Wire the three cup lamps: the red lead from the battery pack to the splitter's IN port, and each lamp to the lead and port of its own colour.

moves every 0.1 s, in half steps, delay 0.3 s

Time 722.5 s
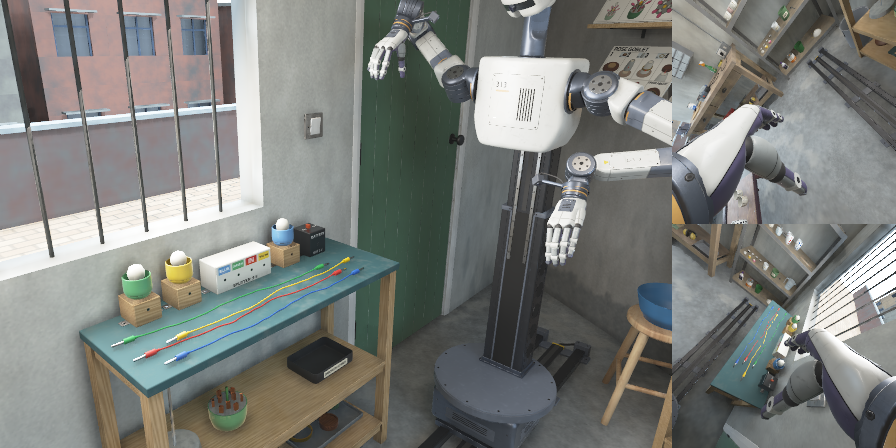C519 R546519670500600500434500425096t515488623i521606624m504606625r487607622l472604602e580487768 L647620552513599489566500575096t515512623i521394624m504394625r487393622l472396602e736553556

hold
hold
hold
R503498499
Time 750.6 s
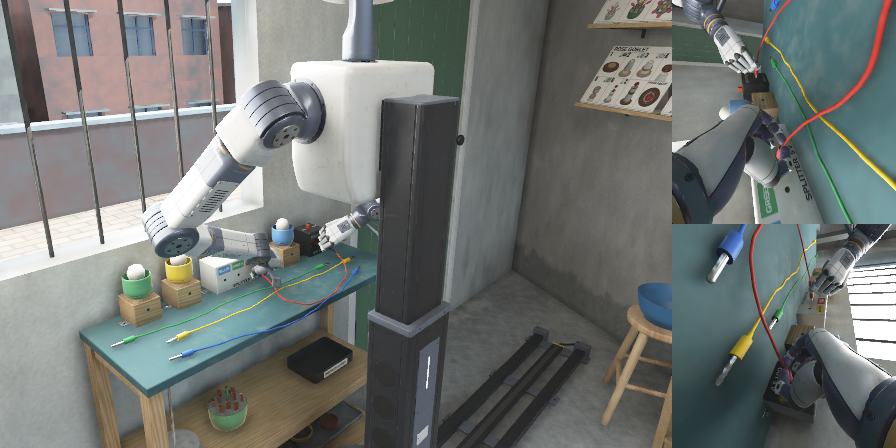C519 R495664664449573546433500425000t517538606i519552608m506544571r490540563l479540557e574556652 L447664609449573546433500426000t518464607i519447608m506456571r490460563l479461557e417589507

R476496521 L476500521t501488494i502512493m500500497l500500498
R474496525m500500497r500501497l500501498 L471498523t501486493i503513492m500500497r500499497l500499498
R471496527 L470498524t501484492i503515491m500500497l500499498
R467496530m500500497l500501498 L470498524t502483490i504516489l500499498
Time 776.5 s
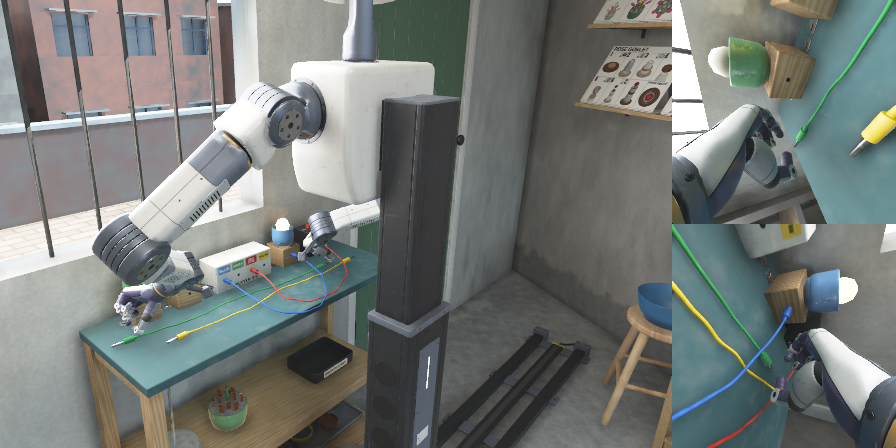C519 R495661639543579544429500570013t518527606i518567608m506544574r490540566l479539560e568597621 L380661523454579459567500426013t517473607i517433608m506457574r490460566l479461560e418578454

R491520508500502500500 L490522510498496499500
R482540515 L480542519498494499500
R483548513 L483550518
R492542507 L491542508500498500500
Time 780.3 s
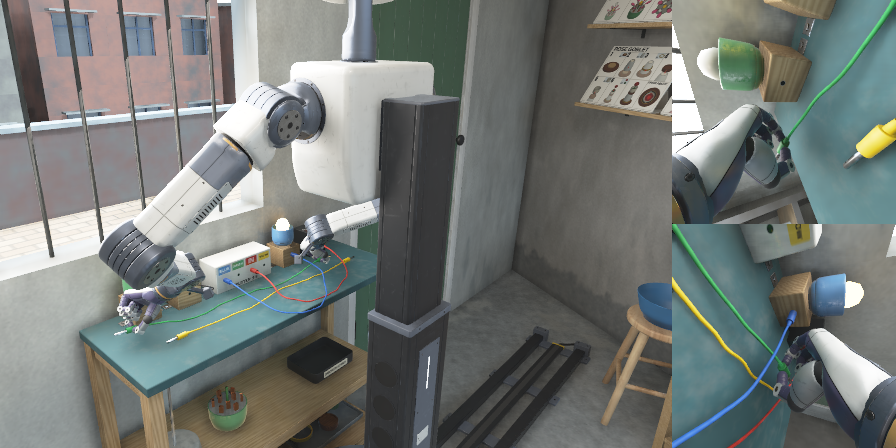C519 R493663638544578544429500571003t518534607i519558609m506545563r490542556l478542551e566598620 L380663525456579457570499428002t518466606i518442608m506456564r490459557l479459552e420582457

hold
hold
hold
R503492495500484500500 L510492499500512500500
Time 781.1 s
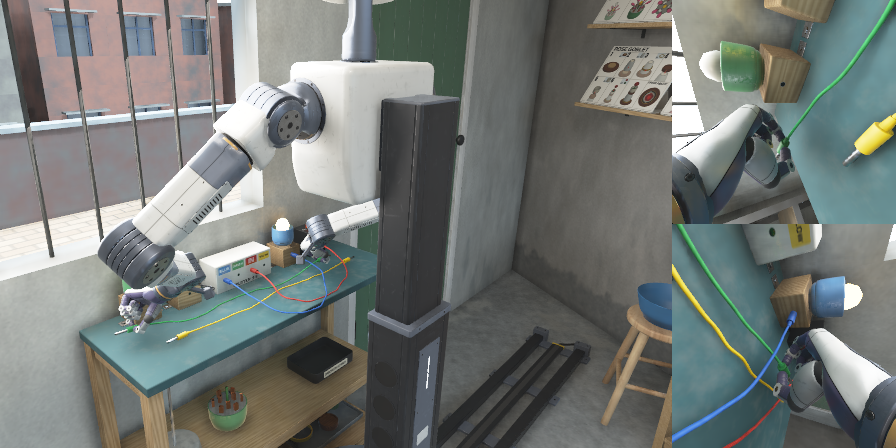C519 R493663638541579546425500566003t518534607i519558609m506545563r489543556l478542551e567598620 L381662525454579459566499425003t518466606i518442608m506455563r490457556l478458551e420581456

R506480490500458500500 L522482494500534500500
R506480490499458502500 L521482496501534498500
R507482488499458502500 L521484496499532497500t500493497i501508496
R508482486498458499500t501509495e529452535 L520486498499532497500t500494497i501507496
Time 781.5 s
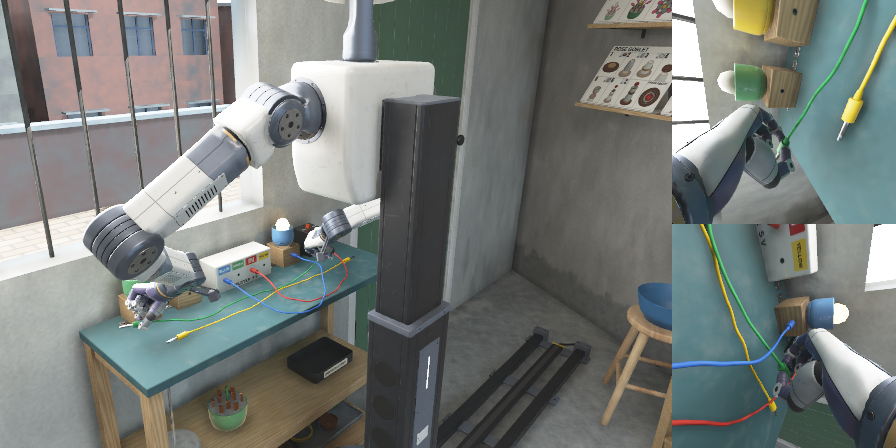C519 R494658636526579555409501542003t518534607i519558609m506545563r489543556l478542551e575591626 L385658525446579471547499412003t518466606i518442608m506455563r490457556l478458551e418573449

R503482486498458499500t501508496 L518490501501534498500
R497482485498458499500 L515494502501534498500
R493484480497458501500 L516496504501534498500
R485488473497458501500 L515496506501532498500
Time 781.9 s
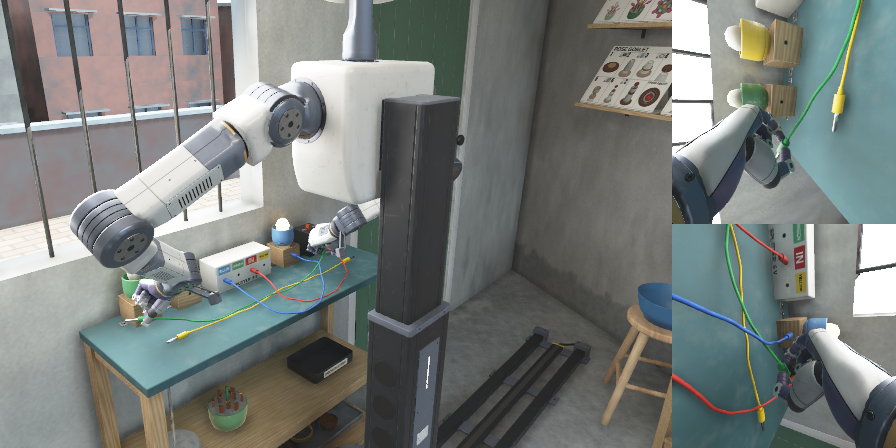C519 R495655633510579560401501515003t518534607i519558609m506545563r489543556l478542551e582582632 L389655524442579483526499403003t518466606i518442608m506455563r490457556l478458551e416566444

R473492462497458501500 L515498506500534500500
R450498446500460500500 L513502510500534500500
R430504433500464500500 L510506510501534498500
R417510423497466501500e434542499 L509506512501534498500
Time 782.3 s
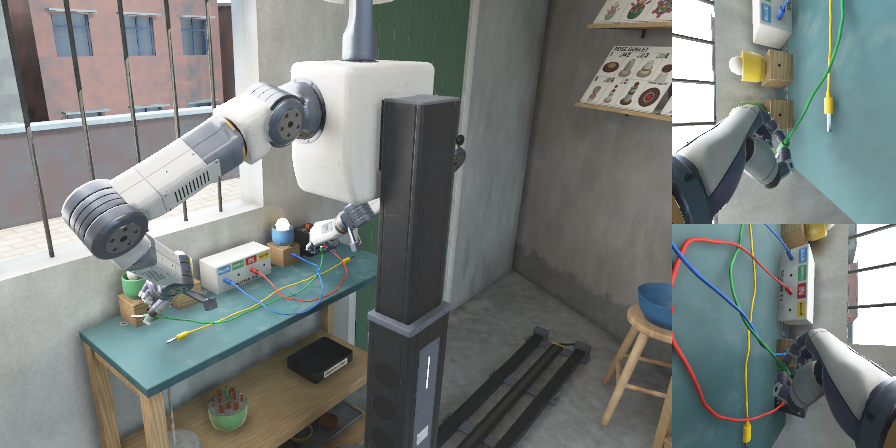C519 R492652629492580560401501486003t518534607i519558609m506545563r489543556l478542551e586574637 L392654526440580497503499400003t518466606i518442608m506455563r490457556l478458551e415561441

R416510422497466501500 L507508511499534497500
R416510422498466499500t501509495 L510508515499534497500
R417510423498466499500t501511494i502489493 L507510516501532498500
R417510423497466501500t501513493i502488492 L508510518501532498500
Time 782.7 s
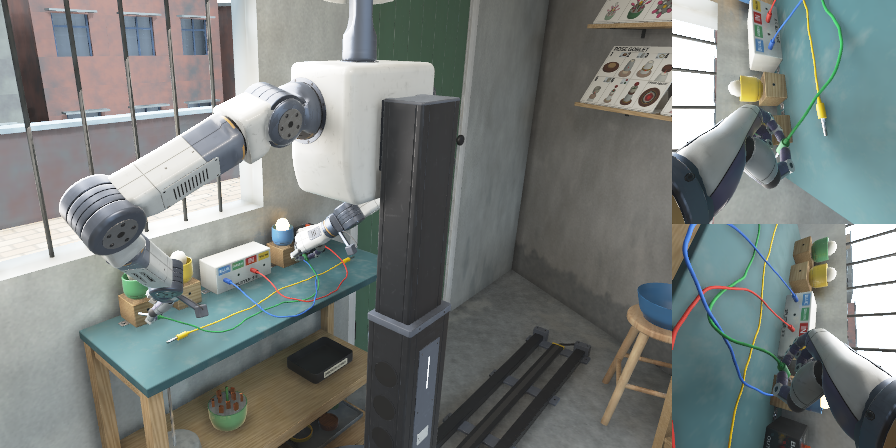C519 R478653615478580555408501462003t518533607i519558609m506545563r489543556l478542551e578579637 L394655529441580511480499402003t518466606i518442608m506455563r490457556l478458551e415559440

R417510427499468502500t501514492i502486491e408520496 L503512518501534498500
R421516445500472500500t502516491i503485490e410512500 L500512521501534498500
R424520468498476499500t502517490i503483489 L497516521499532497500
R435526493498480499500 L491518527499530497500
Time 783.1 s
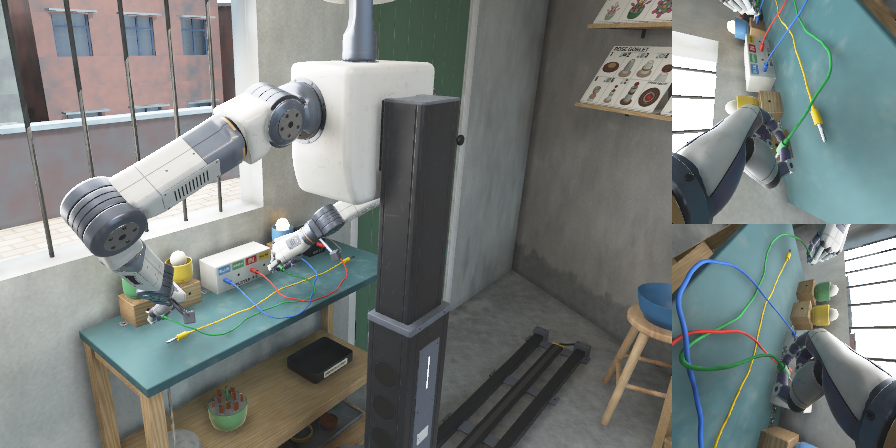C519 R461655600465581548419500441003t518534607i519558609m506545563r489543556l478542551e562586636 L396657532446581524458499409003t518466606i518442608m506455563r490457556l478458551e415560441

R447526511497486501500 L482518531500528500500
R456528521499490502500 L479520532500522500500
R460524518499492502500t501516491i503485490 L479518529500518500500
R474516513t501511494i502489493m500500499 L485510519
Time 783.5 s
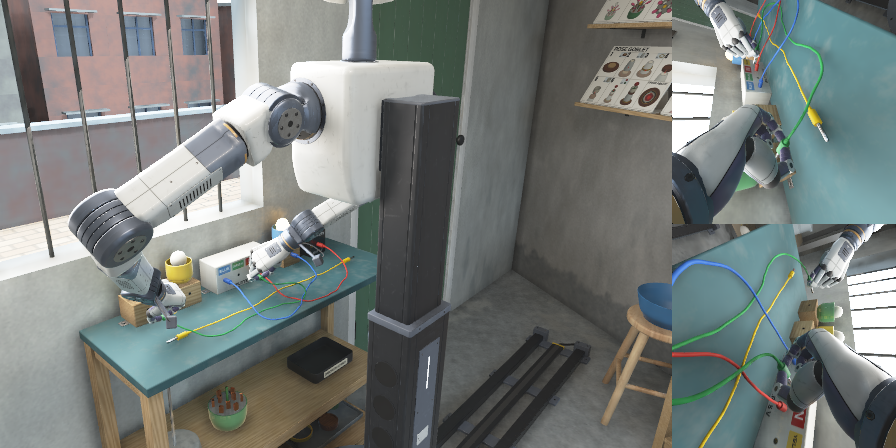C519 R447659594459581542429501429003t519534607i519557608m506545563r489543556l478542551e546588636 L395660537454581535439500420003t518466606i518442608m506455563r490457556l478458551e416565443

Rt500508496i501492496 L492504507500504500500
hold
hold
hold
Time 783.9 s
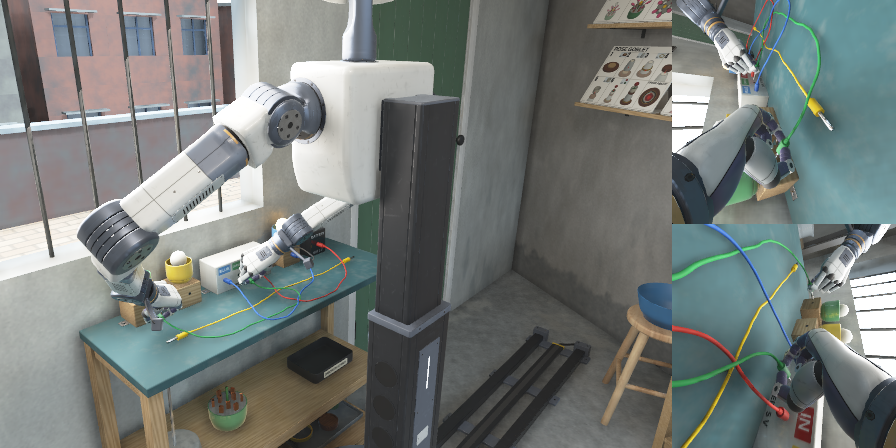C519 R440663597456580540432500426003t519533607i519557608m506545563r489543556l478542551e539587636 L392663542458581540431500427003t518466606i518442608m506455563r490457556l478458551e416571448

hold
hold
hold
hold
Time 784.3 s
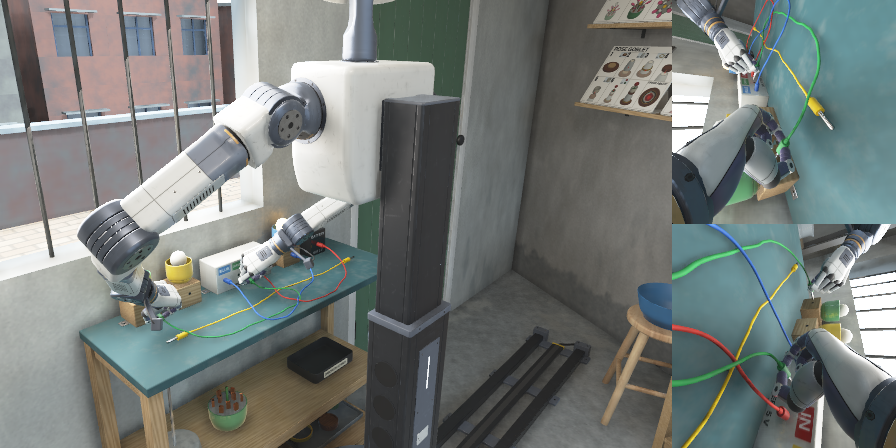C519 R440663597456580540432500426003t519533607i518557609m506545562r489543556l478542551e539587636 L392663542458581540431500427003t518466606i518442608m506455563r490457556l478458551e416571449

hold
hold
hold
hold
hold
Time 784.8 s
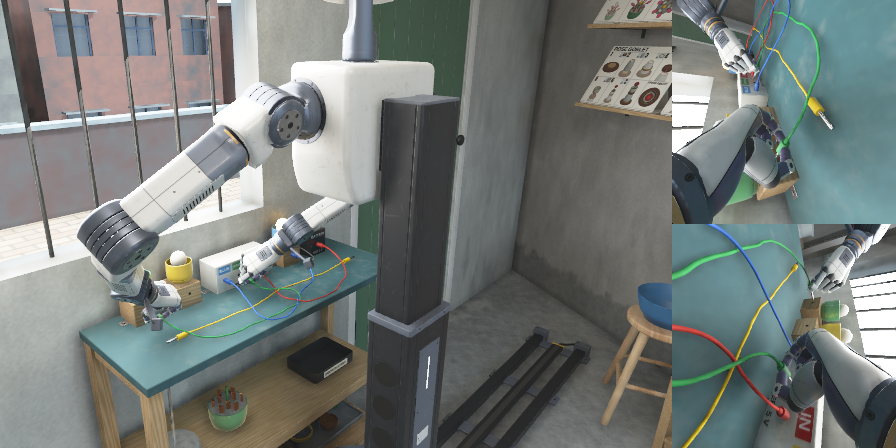C519 R440663597456580540432500426003t518533607i518557609m506545562r489543556l478542551e539587636 L392663542458581540431500427003t518466606i518442608m506455563r490457556l478458551e416571449

hold
hold
hold
hold
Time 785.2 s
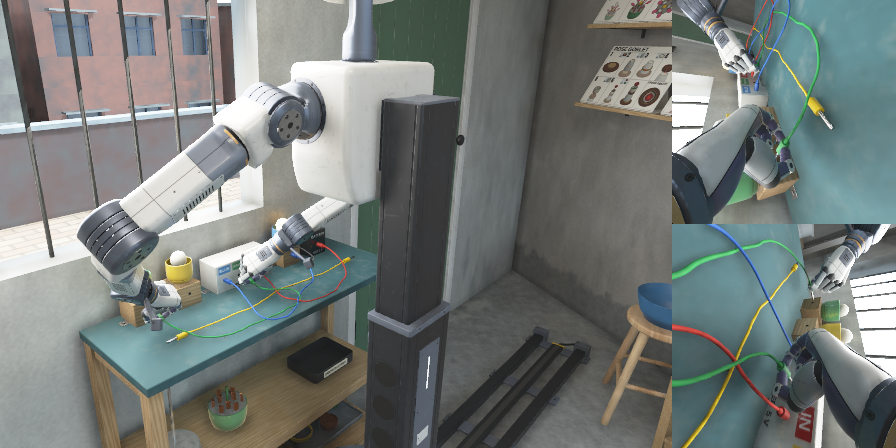C519 R440663597456580540432500426003t518533607i518557609m506545562r489543556l478542551e539587636 L392663542458581540431500427003t518466606i518442608m506455563r490457556l478458551e416571449

hold
hold
hold
hold
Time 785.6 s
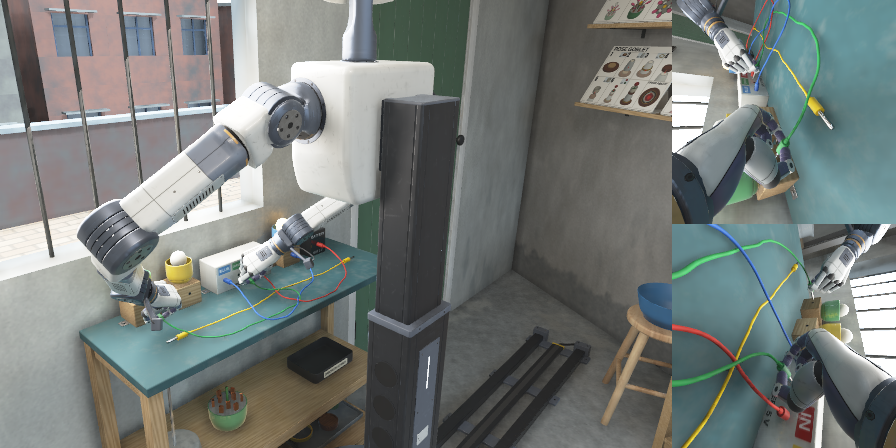C519 R440663597456580540432500426003t518533607i518557609m506545562r489543556l478542551e539587636 L392663542458581540431500427003t518466606i518442608m506455563r490457556l478458551e416571449

hold
hold
hold
R493506501 L495502504
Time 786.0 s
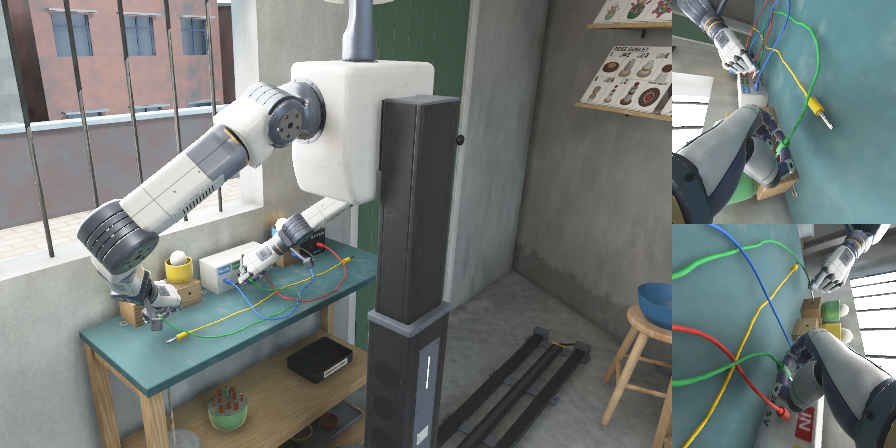C519 R440663597456580540432500426003t518533607i518557609m506545562r489543556l478542551e539587636 L392663542458581540431500427003t518466606i518442608m506455563r490457556l478458551e416571449

R486512504 L492506507
R483510509 L489506512
R484504512 L488502514
R486498513505498503500 L485498514504500505500
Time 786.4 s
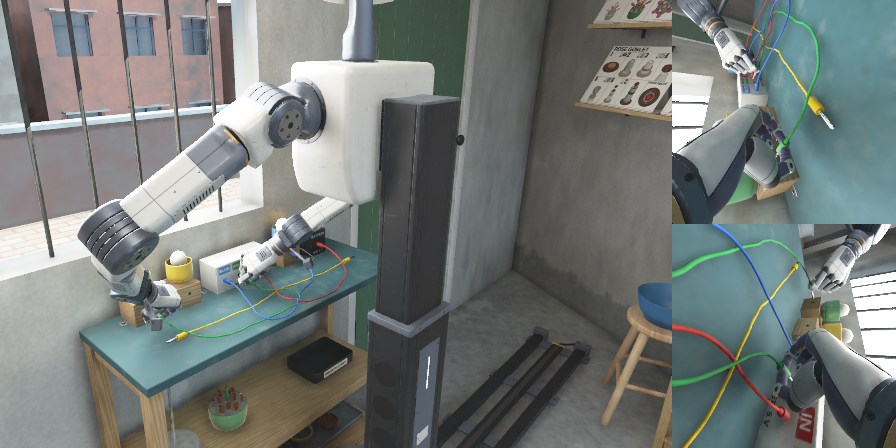C519 R439664597456580540432500426003t518533607i518557609m506545562r489543556l478542551e539587636 L391663543457581540431500427003t518466606i518442608m506455563r490457556l478458551e416571449

R488494514509498508500 L483498513510498510500
R488490516512498511500 L486498513513496514500
R487490518509498512500t500509495i502491494 L487498511513496514500
R488492516507500508500t499511494i502489493m500500501 L488496509508496509500i502508496
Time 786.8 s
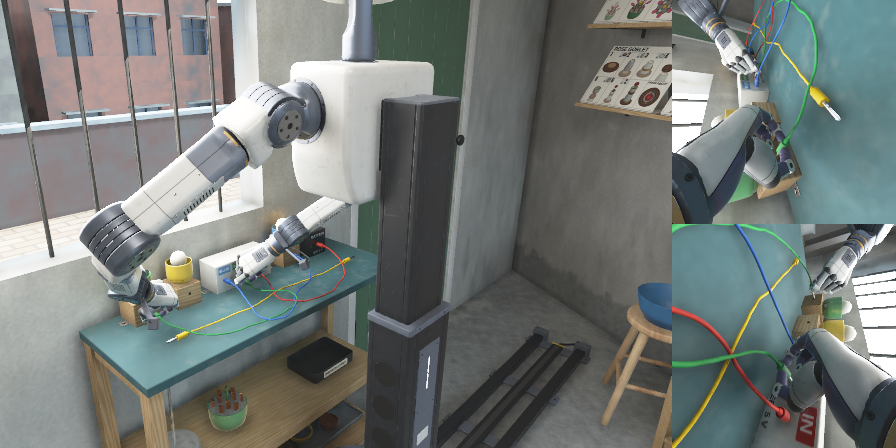C519 R436665600455579541433501426003t519533607i518557609m506545562r489543556l478542551e536587635 L388664545456580541431500427003t518466606i518442608m506455563r490457556l478458551e416573451

Rt499513493i502488493 L490500506t500492496i502509495
Rt499515492i503486492 Lt500490495i502511494
Rt499516491i503485491 Lt500488494i502512493
R497500505t500518490i504484490 Lt501487493i503514492
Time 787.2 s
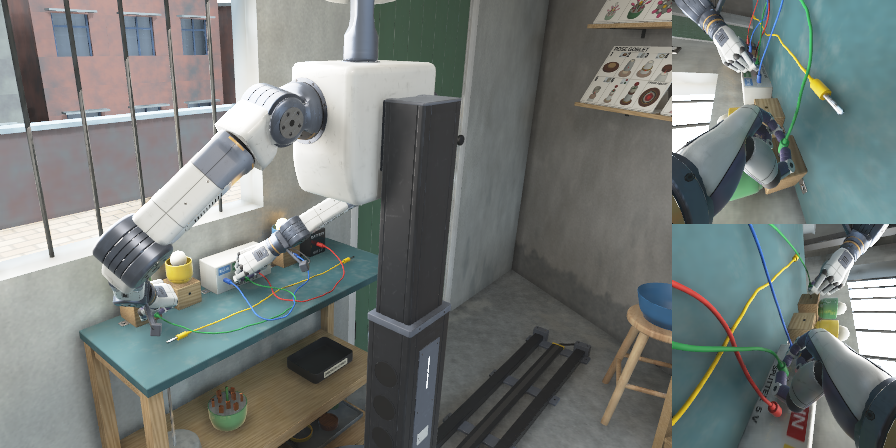C519 R435663601450574545433500425003t520533607i518557608m506545562r489543556l478542551e538589634 L387663547449573545433500426003t518466606i519442607m506455563r490457556l478458551e420577450

Lt501485491i503515490
Lt500489494i501511493
Lt501488494i503512493
Rt500509495i502491495 Lt500494497i501507497
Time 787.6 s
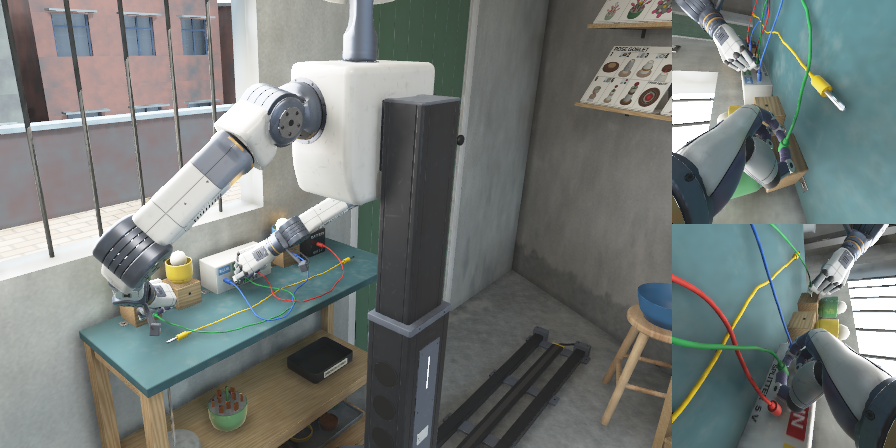C519 R435663602450574545433500425003t520533607i518557608m506545563r489543556l478542551e539589633 L386663547449573545433500425003t517466606i518442608m506455563r490457556l478458551e420578450

Rt499500500i500499500 Lt500501500i499500500
Rt500498500i500502500 Lt500503501i496497500
Rt500495502i499505500 Lt500505502i499496500
Rt499493501i499508500m500499503r500499502l500499501 Lt500505500i499495499
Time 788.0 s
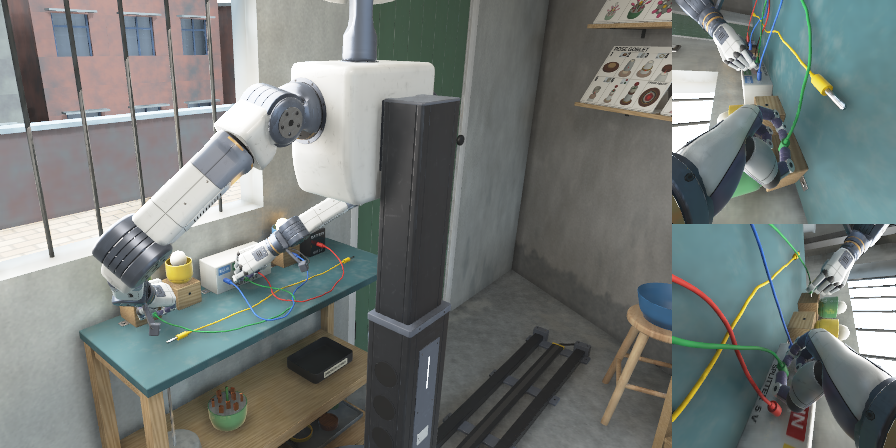C519 R434663602450574545433500425003t520533607i518557608m506545563r489543556l478542551e539589633 L386663547449573545434500425002t517466606i521442608m506455563r490457556l478458551e420578450

Rm500500506r501497503l501498505 Lt500502500i499496500m500500501
Rt499500499m500500506r500498506l500499503 Li499497500m500501505r500501502l500501501
Rt498501499i500500499m500500506r500499504l501498506 Lm500500506r500502506l500502505
R505502499t498502498m500499505 L505500499m500500506r500502504l500502504
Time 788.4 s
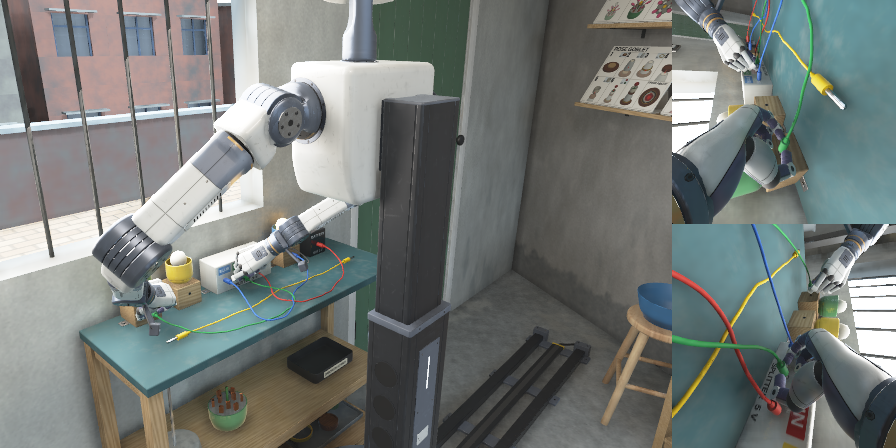C519 R434663602450574545433500426011t519528608i518563608m506544564r490542557l478542551e539589633 L386663548449573545434500425010t517471607i518437608m506455563r490457556l478458551e420578450

R512502491t499501499m500499504r500500502 L510502494m500500506r500502507l501501506
R519502483m500500502r500500502l500500502 L514502487m500501505
R521502480m500500502r500500502l500500502 L516502484m500501504r500500505l501500504
R516502484r500500502 L514500487r500500502
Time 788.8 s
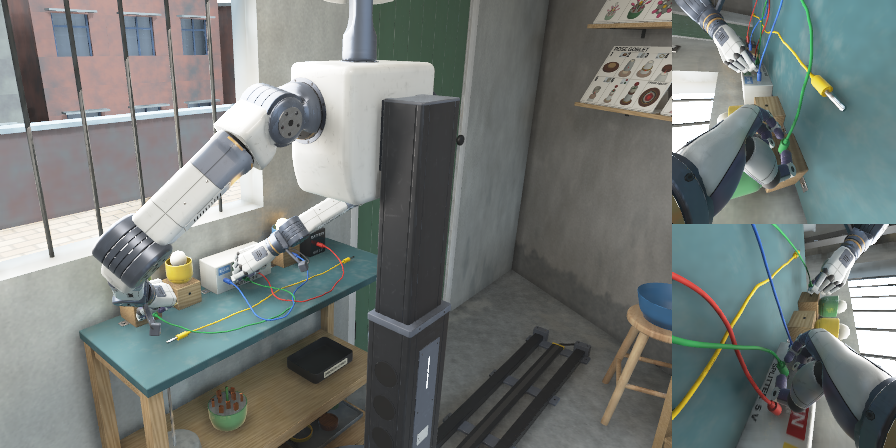C519 R435663602450574545433500426011t518529606i518565608m506544572r490541562l479539558e539589633 L386663547449573545433500425010t517471607i518435608m506455569r490459560l478460555e420578450

R509502492r500500502
Rr500500502
hold
hold
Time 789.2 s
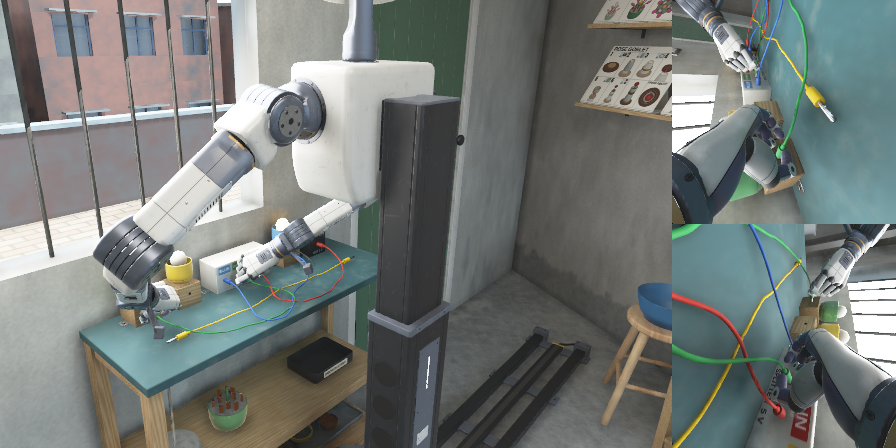C519 R438663599450574545433500426010t518529606i518565607m506543574r490540564l478539560e542591632 L389664545449573545433500425010t517471607i518435608m506456574r490460566l479461559e422577448

Rt500505500i501495500 Lt500495500i500505500
hold
Li500505500
Ri500495500 Li501505500
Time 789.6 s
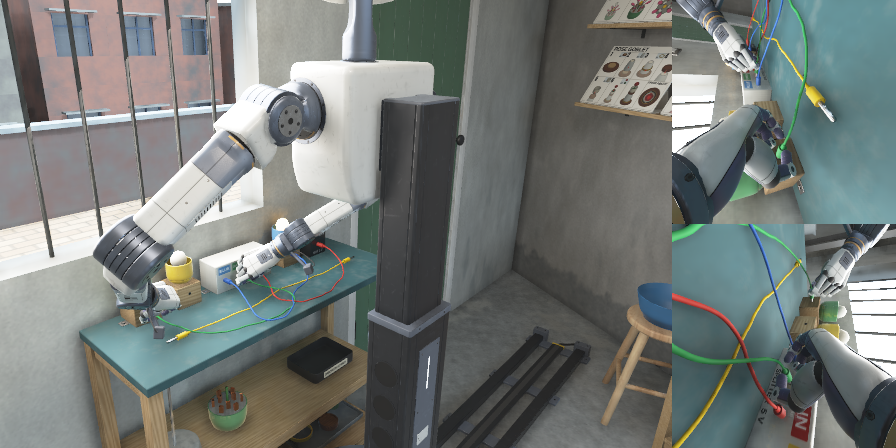C519 R438664599450574545433500426010t518529606i518565607m506543574r490540566l478539560e542591632 L389664545449573545433500425010t517471607i518435608m506456574r490460566l479461559e422577448

Lt500499500i501505500
Rt500501500i500495500 Lt500499500i501505500
Rt500502500i501495500 Lt500498500i500505500
Rt500503500i501495500 Lt500497500i500505500
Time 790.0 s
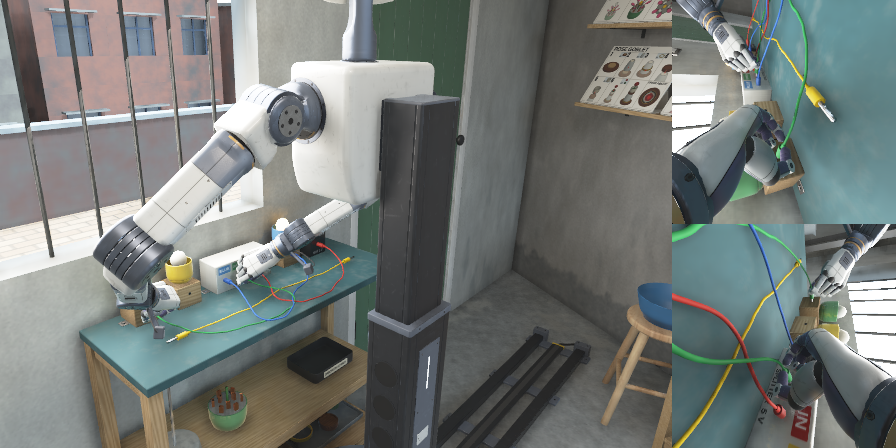C519 R438664599450574545433500426002t518534606i518559608m506543574r490540566l478539560e542591632 L389664545449573545433500425002t517466607i518441608m506456574r490460566l479461559e422577448

Rt500503500i501496500 Lt501497497i501504497m500500499
Rt500502498i500497498 L499500502t501493496i502508495m500500497r500500497l500500497
Rt501509495i501491494m500500497r500500498l501500498 Lt501492495i502508494
Rt502516491i503485490r500500497 Lm500500497r500500497l501500497
